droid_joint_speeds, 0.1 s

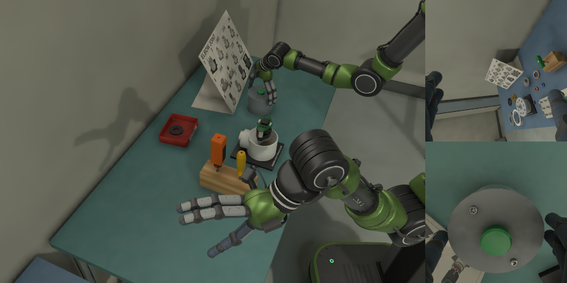R joints 37 14 75 -13 -51 -160, 504 -559 899, 0 0 -100, -62 79 0, 120, tips 0 -69 146, 12 68 147, -12 68 147. L joints 15 30 111 0 -109 0, 717 390 1312, 92 25 -32, -31 -8 -95, 126, tips 0 75 145, 12 -74 147, -12 -74 147. Torso joints 777. Base. Camera 696 751 1888, 1 -72 -70, -100 -1 0

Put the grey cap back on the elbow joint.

[0.00, 0.00, 0.00, 0.00, 0.00, 0.00, 0.15, 0.000, 0.040, 0.001, 0.000, -0.037, 0.001, 0.000, -0.035, 0.001, 0.00, 0.00, 0.00, 0.00, 0.00, 0.00, 0.00, 0.000, 0.000, 0.000, 0.000, 0.000, 0.000, 0.000, 0.000, 0.000, 0.000, 0.000, 0.000, 0.00]
